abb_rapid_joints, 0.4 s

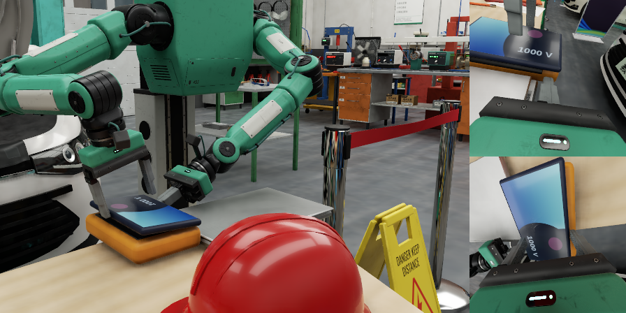R joints 1 67 0 98 -98 90 13, 469 -542 832, 2 26 -97, -8 -96 -26, 91. L joints 70 -22 -120 62 -138 -3 -142, 409 -436 774, -6 -90 -43, -100 6 0, 0. Torso joints 616. Camera 1227 -1020 1109, -69 69 -22, 71 70 0
T_ROB_R: MoveAbsJ [0.7,67.3,-0.2,97.6,-97.9,90.2,12.5], vmax, fine, tool0;
T_ROB_R: g_MoveTo 91.4;
T_ROB_L: MoveAbsJ [69.5,-22.2,-119.8,62.4,-137.5,-2.9,-141.6], vmax, fine, tool0;
T_ROB_L: g_MoveTo 0.0;
Set_torso [615.9];

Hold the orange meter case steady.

T_ROB_R: MoveAbsJ [0.1,66.7,4.3,95.0,-89.8,92.5,9.8], vmax, fine, tool0;
T_ROB_R: g_MoveTo 89.9;
T_ROB_L: MoveAbsJ [69.6,-22.7,-120.1,61.8,-137.4,-3.2,-141.4], vmax, fine, tool0;
T_ROB_L: g_MoveTo 0.4;
